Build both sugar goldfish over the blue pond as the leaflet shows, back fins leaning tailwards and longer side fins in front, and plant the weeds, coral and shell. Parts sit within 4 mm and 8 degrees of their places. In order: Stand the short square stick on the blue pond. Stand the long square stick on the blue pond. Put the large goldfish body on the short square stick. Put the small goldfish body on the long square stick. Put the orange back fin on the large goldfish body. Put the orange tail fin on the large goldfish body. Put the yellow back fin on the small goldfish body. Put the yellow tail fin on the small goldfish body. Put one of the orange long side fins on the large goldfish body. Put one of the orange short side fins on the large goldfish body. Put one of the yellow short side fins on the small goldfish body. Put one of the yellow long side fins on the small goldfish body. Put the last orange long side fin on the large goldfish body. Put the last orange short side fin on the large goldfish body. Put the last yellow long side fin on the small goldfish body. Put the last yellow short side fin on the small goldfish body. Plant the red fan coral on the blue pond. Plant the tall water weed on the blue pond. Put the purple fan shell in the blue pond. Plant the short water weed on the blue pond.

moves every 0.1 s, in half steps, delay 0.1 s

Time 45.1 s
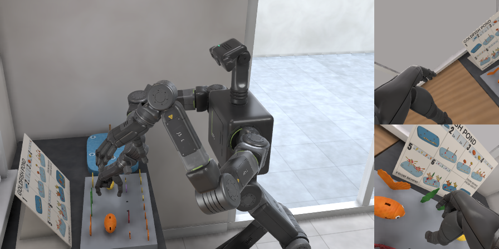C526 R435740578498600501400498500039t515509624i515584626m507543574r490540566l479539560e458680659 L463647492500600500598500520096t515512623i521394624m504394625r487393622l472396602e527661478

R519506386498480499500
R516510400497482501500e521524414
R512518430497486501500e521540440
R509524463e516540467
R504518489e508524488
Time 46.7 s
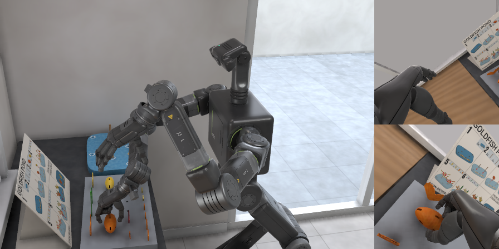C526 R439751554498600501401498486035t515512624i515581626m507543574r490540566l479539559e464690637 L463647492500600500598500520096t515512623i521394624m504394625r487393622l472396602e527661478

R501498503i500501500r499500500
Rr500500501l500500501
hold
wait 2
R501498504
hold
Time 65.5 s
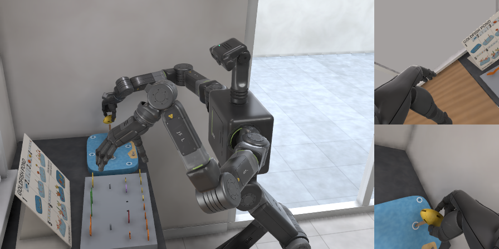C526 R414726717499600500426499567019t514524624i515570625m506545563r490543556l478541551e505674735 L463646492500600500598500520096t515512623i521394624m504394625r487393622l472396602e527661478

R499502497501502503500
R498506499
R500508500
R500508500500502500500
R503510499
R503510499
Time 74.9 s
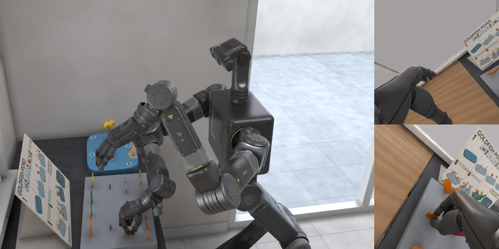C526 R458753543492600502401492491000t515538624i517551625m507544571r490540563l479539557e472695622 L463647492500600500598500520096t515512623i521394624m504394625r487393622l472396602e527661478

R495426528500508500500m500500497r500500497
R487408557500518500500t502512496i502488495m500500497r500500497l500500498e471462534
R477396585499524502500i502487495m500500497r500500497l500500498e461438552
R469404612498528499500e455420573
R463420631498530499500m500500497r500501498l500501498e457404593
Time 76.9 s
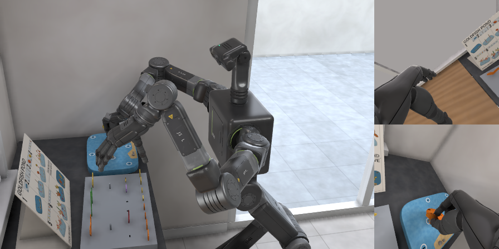C526 R423720663495600504427493567000t515539624i516552626m507545562r490542556l478542550e478660714 L463646492500600500598500520096t515512623i521394624m504394625r487393622l472396602e527661478

R477502591500516500500
R485516556500510500500
R493528525
R499524502
hold
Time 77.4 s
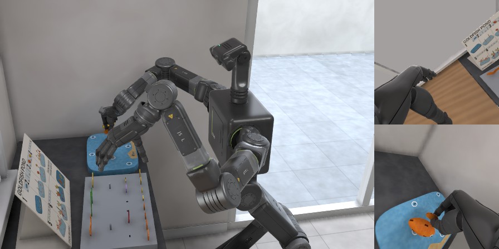C526 R420724675495600504432493573000t515539624i516552626m507545562r490542556l478542550e483663719 L463646492500600500598500520096t515512623i521394624m504394625r487393622l472396602e527661478

R503500499
hold
hold
R503500499502504501500e493492489
R502504494506510500500
R501506490508516501500t503511496r500501500
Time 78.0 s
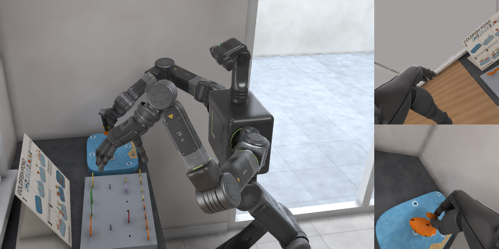C526 R420724675495600505433493574000t515539624i516552626m507545562r490542556l478542550e482663719 L463646492500600500598500520096t515512623i521394624m504394625r487393622l472396602e527661478

R501506492506514500500
R501504496
R502506501
R503508503
R503510503
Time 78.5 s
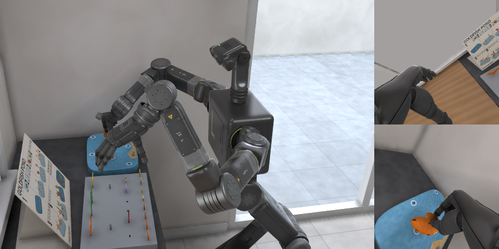C526 R420726674496599509439490578000t515538624i517552626m507545562r490543556l478542550e478663715 L463647492500600500598500520096t515512623i521394624m504394625r487393622l472396602e527661478

R502512501
R502512501
R502512501
R501508503
hold
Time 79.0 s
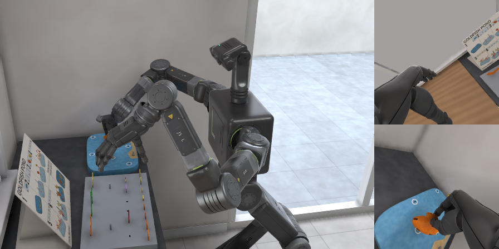C526 R420729674496599509439490578000t515538624i517552626m507545562r490543556l478542550e478664715 L463646492500600500598500520096t515512623i521394624m504394625r487393622l472396602e527661478

hold
hold
hold
hold
R502500501t502506498i501494498
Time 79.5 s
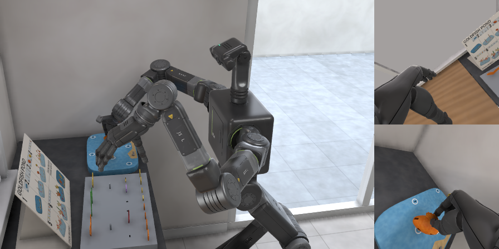C526 R420729674496599509439490578000t515538624i517552626m507545562r490543556l478542550e478664715 L463646492500600500598500520096t515512623i521394624m504394625r487393622l472396602e527661478

R502502501t500501500i500499500
Rt500499500i500501500
Rt500498500i500501500
Rt500498500i500502500
R502496501t500498499i499505500
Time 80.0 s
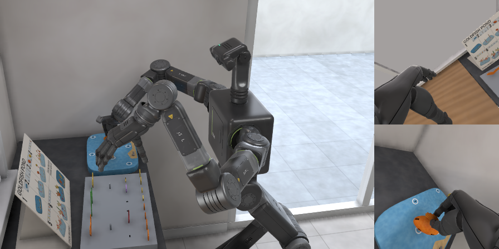C526 R420730674495599509439490578000t515536625i517552626m507545562r490543556l478542550e478664715 L463646492500600500598500520096t515512623i521394624m504394625r487393622l472396602e527661478

R502482501t501492499i498518500m500499504r500498503l500499503
R501464496t500491499i497521499m500499506r500497504
R502448477498496499500t500495500i499511498m500499508r500498506l501498506
R502442452497490501500t500501501i500500499l501499503
R502442422495482502500m500500505
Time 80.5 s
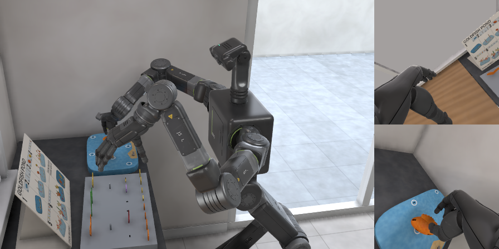C526 R420723671496600509437491577014t515527624i515569625m507543570r490540561l478540555e478661713 L463646492500600500598500520096t515512623i521394624m504394625r487393622l472396602e527661478

R502446403493476502500i500496500m500500502r500500502l500500502
R503452393493474502500m500500502r500500502
R502456391493474502500r500500502
R503460389491474501500m499500502r500500502l500500502e470472441
R501464386490474503500
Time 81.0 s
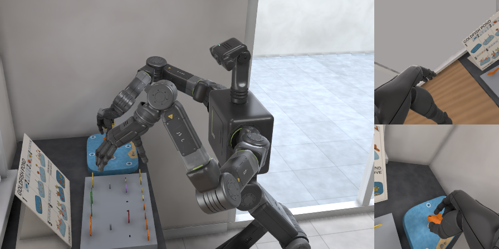C526 R420712648493600503424493565009t515529625i515564625m507543573r490540565l478539558e471655702 L463647492500600500598500520096t515512623i521394624m504394625r487393622l472396602e527661478

R504472385490474503500
R504480385492474504500
R503486382491474501500
R501492382491474501500
R502498384491474501500
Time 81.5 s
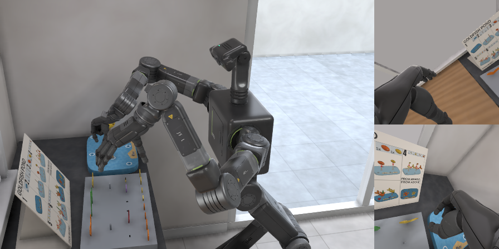C526 R420707622492600495413495549009t515529625i515564625m506543574r490540566l478539559e465653689 L463646492500600500598500520096t515512623i521394624m504394625r487393622l472396602e527661478

R502506384492474504500
R501516386490474503500
R503526389490472503500
R501538392490472503500
R503546395490472503500
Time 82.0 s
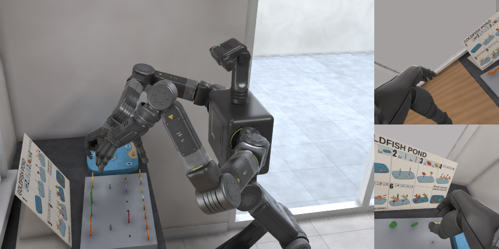C526 R420710591493599486404497527009t515529625i515564625m506543574r490540566l478539559e460657668 L463647492500600500598500520096t515512623i521394624m504394625r487393622l472396602e527661478

R501558401490474503500
R501566405490474503500
R501572411490474503500
R502574414490474503500
R500574420492476504500
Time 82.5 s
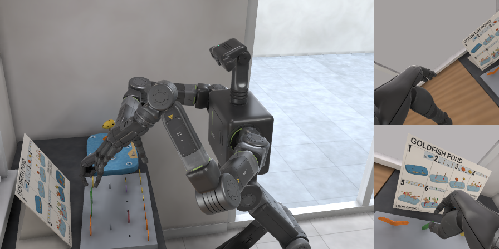C526 R420725567495597478400496506009t515529625i515564625m506543574r490540566l478539559e458668653 L463647492500600500598500520096t515512623i521394624m504394625r487393622l472396602e527661478

R502570429492480504500
R500558451495486502500
R502544475
R500524494
hold
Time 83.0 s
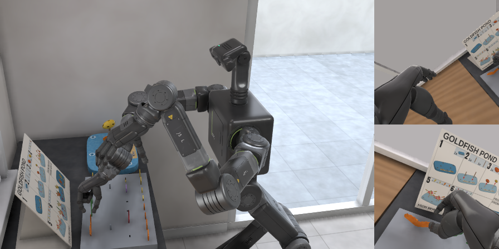C526 R421740553497597474400495493009t515529625i515564625m506543574r490540566l478539559e460677644 L463647492500600500598500520096t515512623i521394624m504394625r487393622l472396602e527661478

hold
hold
R505512504499500504500t500504500i500499501
R507528505497500508500t500506500i500497501
R507536505t500506500i501495500
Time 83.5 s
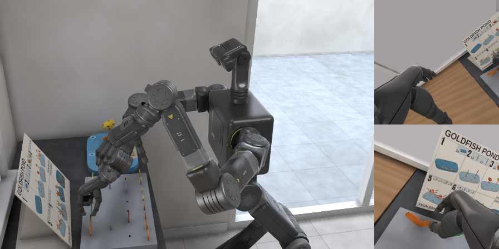C526 R421743553495596473400493493006t515533625i515563626m506543574r490540566l478539559e460678644 L463647492500600500598500520096t515512623i521394624m504394625r487393622l472396602e527661478

R503530503t500506500i501493500
R500516500t500505500i501493500
Rt500505500i501494500
Rt500505499i501493499
Rt500505498i501494498m500500499
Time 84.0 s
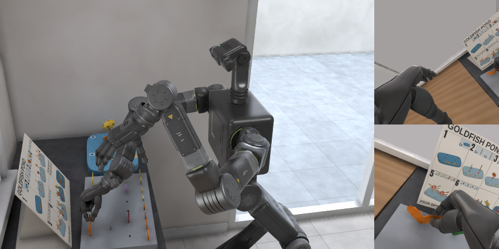C526 R421747553494596473401491494000t515539625i517555626m506543575r490540566l478539559e460681644 L463647492500600500598500520096t515512623i521394624m504394625r487393622l472396602e527661478

Rt500509496i501490496m501500497r500500498l501500498
Rt501513495i502488495r500500497
R501494503m500500497r500500497l501501497
R503488503t502512496m500500497r500500497
R503476503m500500497r500500497l500500498
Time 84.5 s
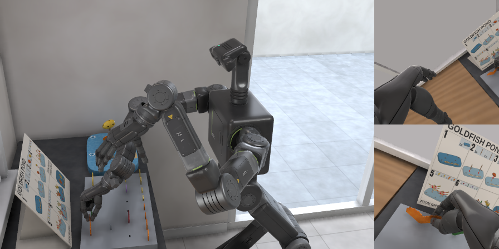C526 R421747553494596473401492494000t515540624i517554626m506543570r490540562l479540556e460680644 L463647492500600500598500520096t515512623i521394624m504394625r487393622l472396602e527661478

R503464503m500500497r500500497l500500498
R501450503
R503444503m500500497r500501497l500501498
R503440503
R502438505502500501500m500500497r500501498l500501498
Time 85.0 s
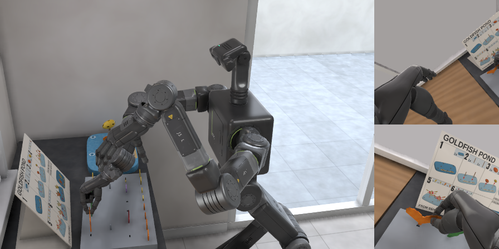C526 R421736553493596473401491494000t515540624i517554626m506543566r490541558l478541553e459674645 L463646492500600500598500520096t515512623i521394624m504394625r487393622l472396602e527661478

R500430519504504499500
R496420535510510497500i501489496m500501498r499501498l500501498
R490414558517516493500
R487410574524520491500
R485412586527524490500
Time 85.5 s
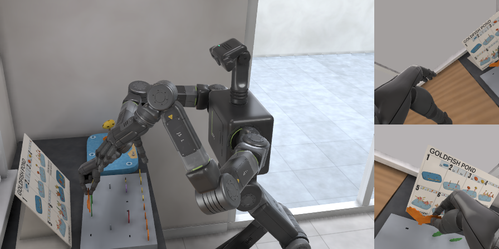C526 R420718563495598483400495502000t515541624i516554626m506544563r490542556l478542551e459662649 L463647492500600500598500520096t515512623i521394624m504394625r487393622l472396602e527661478

R483414591527526490500
R481422597529528489500
R479432603529528489500
R477446608531528490500
R477458615531528490500
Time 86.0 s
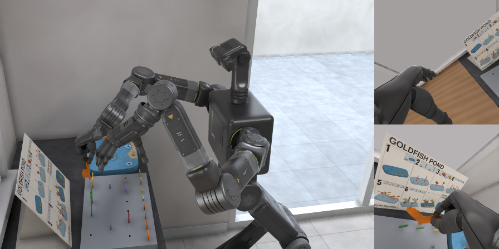C526 R415701586502600507403500523000t515541624i516554626m506544563r490542556l478542551e461649655 L463647492500600500598500520096t515512623i521394624m504394625r487393622l472396602e527661478

R476474619529526489500
R474486622529526491500
R476502623529526491500
R477514621529526491500e501494522
R476526619529528491500e501496515
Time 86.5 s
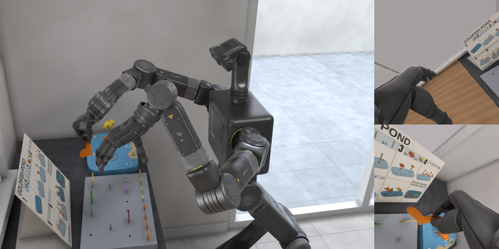C526 R409699615513595528410500544000t515541624i516554626m506544563r490542556l478542551e462646662 L463647492500600500598500520096t515512623i521394624m504394625r487393622l472396602e527661478

R475536614529526491500e498508512
R476546612529526491500e492524506
R478558611529526489500
R478564605529526491500
R480568599526524492500
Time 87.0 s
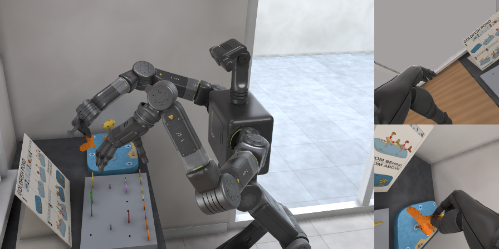C526 R404710642529585545422495562000t515541624i516554626m506544563r490542556l478542551e460652664 L463647492500600500598500520096t515512623i521394624m504394625r487393622l472396602e527662478

R488566589523520493500
R499558576517516493500
R513542555511510498500
R518530538504504499500
R517514519
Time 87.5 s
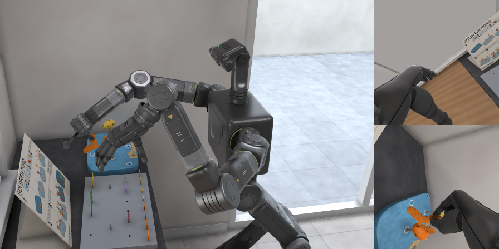C526 R404722658538577551429489570000t515541624i516554626m506544563r490542556l478542551e459660665 L463647492500600500598500520096t515512623i521394624m504394625r487393622l472396602e527662478

hold
hold
hold
hold
R504500501502500501500
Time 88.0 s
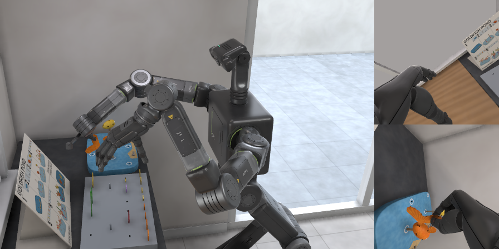C526 R405723659538577551429489569000t515541624i516554626m506544563r490542556l478542551e459660668 L463647492500600500598500520096t515512623i521394624m504394625r487393622l472396602e527662478

R506504500505500504500
R509506499509500505500
R508504501
R507502505
R506502506
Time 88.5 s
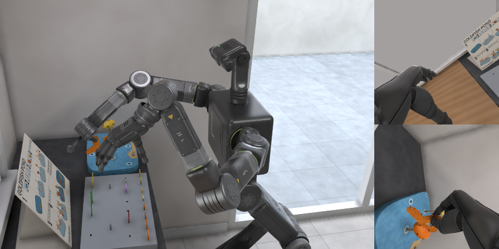C526 R406725659536576554429484569000t515541624i516554626m506544563r490542556l478542551e459661667 L463647492500600500598500520096t515512623i521394624m504394625r487393622l472396602e527662478

R507504509
R507506509
R507506509
R507504509
R507504509
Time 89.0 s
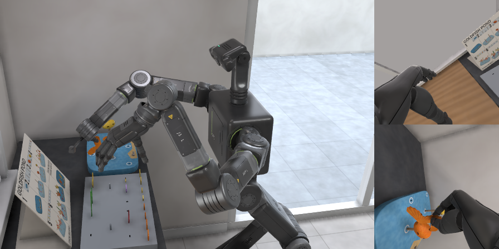C526 R408726661536576554429484569000t515541624i516554626m506544563r490542556l478542551e459661669 L463646492500600500598500520096t515512623i521394624m504394625r487393622l472396602e527662478

R507504509
R508504507
hold
hold
Rt503511496m500501499r500501500
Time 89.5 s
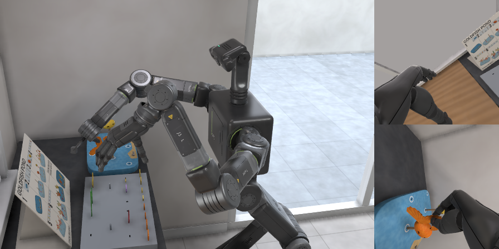C526 R409727662536576554429484569000t515541624i516554626m506544563r490542556l478542551e459661670 L463646492500600500598500520096t515512623i521394624m504394625r487393622l472396602e527662478

hold
Rt503509497i502490496
R502500505t501504499i501496499
Rt499500500i500501500m500499501r500499500
Rt499499500
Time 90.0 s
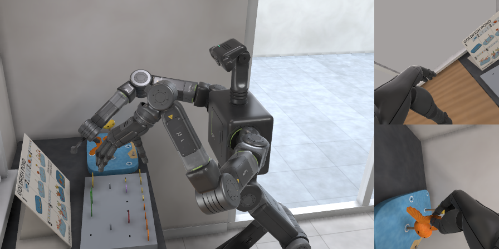C526 R409727662536576554429484569000t515540624i517554626m506545562r490543556l478542551e459661670 L463647492500600500598500520096t515512623i521394624m504394625r487393622l472396602e527662478

Rt500498500i499502500
Rt500498500i499502500
Rt500495500i499505500l500500501
Rt500492500i499508500m500501503r500498503l500499501
Rm500499504r500499506l501497504
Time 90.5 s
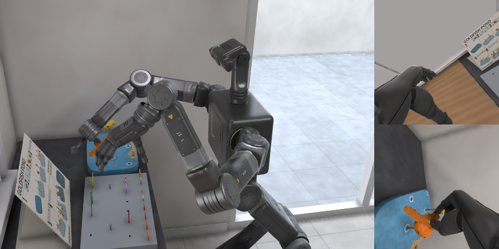C526 R409727662536576554429485569001t515536624i516559626m506544564r490542556l478542551e459661671 L463647492500600500598500520096t515512623i521394624m504394625r487393622l472396602e527662478

R496488494m500497506r500499504l501498506
R486478485m500499506r500500503l500499503
R476464471500498500500m500500505r500501504l500500502
R475460462500496500500m500501504r500500504l500500502
R504480451496482501500r500500502
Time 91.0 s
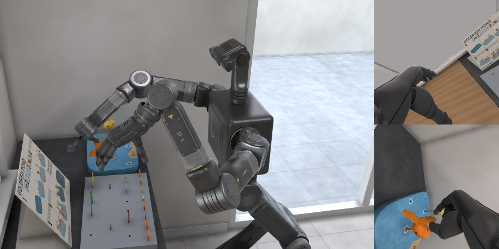C526 R406723658536576555429485569009t515530624i515564626m507543572r490540563l478540557e459661667 L463646492500600500598500520096t515512623i521394624m504394625r487393622l472396602e527662478

R546514442491464501500r500500502l501500502
R579542438489448500500
R591550439489444500500
R593552439489444500500
R594554435487444500500
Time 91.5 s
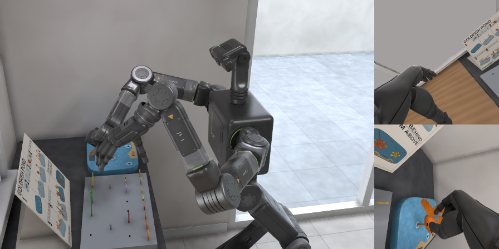C526 R420730642513580559408488537009t515530624i515564626m507543574r490540566l479540559e460656671 L463646492500600500598500520096t515512623i521394624m504394625r487393622l472396602e527662478

R594554437487446500500
R595556440487446500500
R591556445489448500500
R584554449490450499500
R559548465492464499500
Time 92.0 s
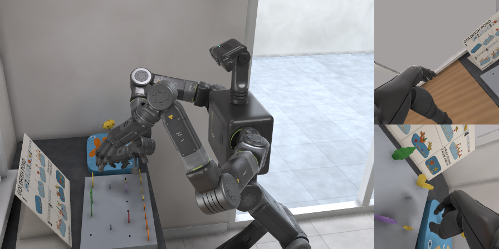C526 R438742629490585552401489499009t515530624i515564626m507543574r490540566l479540559e459659670 L463647492500600500598500520096t515512623i521394624m504394625r487393622l472396602e527662478

R532540486494480498500
R510526501
hold
R501502503500500500500
hold
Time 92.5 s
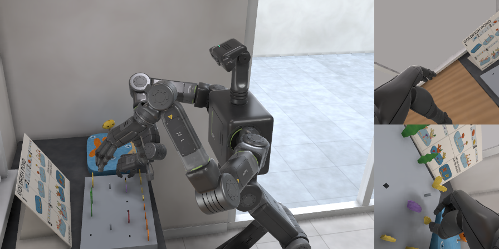C526 R444750626485586548401490487009t515530624i515564626m507543574r490540566l479540559e458664667 L463647492500600500598500520096t515512623i521394624m504394625r487393622l472396602e527662478

hold
R501510504504500501500t500504500i501494500
R500524506508500503500t500505500i501493500
R500530506508500503500t500505500i501493500
R502524507t500504500i500493500
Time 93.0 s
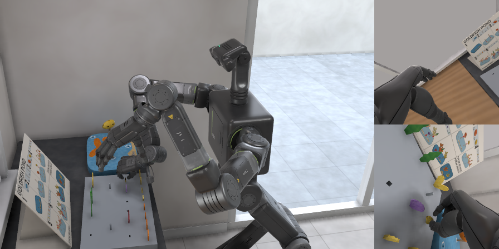C526 R444753626484584551402489486001t515534624i516558626m507543574r490540566l479540559e458666665 L463647492500600500598500520096t515512623i521394624m504394625r487393622l472396602e527662478

R500514506t500504500i501493499
Rt500504500i501494499
R501500503i500497499
Rt501504498i501495498
R501496503t501508497i502490497m500500497r500500497l500500498
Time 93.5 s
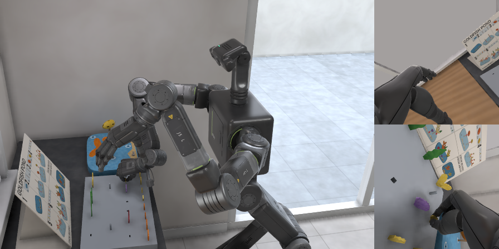C526 R444755627483584552402489486000t515537625i516552626m507543574r490540566l479540559e458668664 L463646492500600500598500520096t515512623i521394624m504394625r487393622l472396602e527662478

R501490503t502513495i502490496
R502478501m500500497r500500497l501500497
R502464501m500500497r500500497
R498448512499504502500t501511496i501489496m500500497r500500497l501501498
R493438527500510500500m500500497r500500497l500500498
